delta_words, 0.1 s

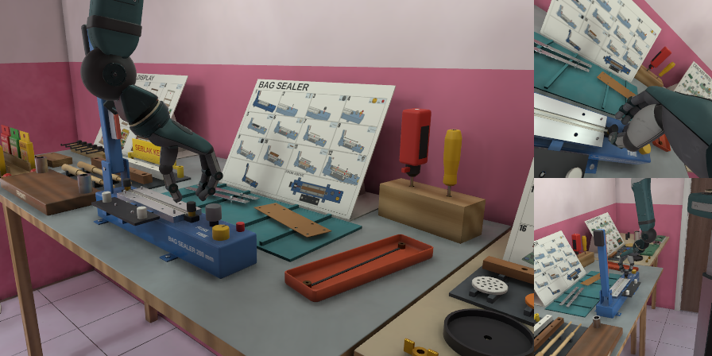R -135 232 758, -3 100 8, 92 -1 40, 26, tips 16 26 124, 24 67 125, 6 67 125. Base. Camera 1138, 0 26 96, 100 1 0

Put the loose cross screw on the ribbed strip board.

R left 11 up 6 away 8 tipnear 1 ccw 4 tipright 2 close 1t500500500i500500500m499500500 B500500500
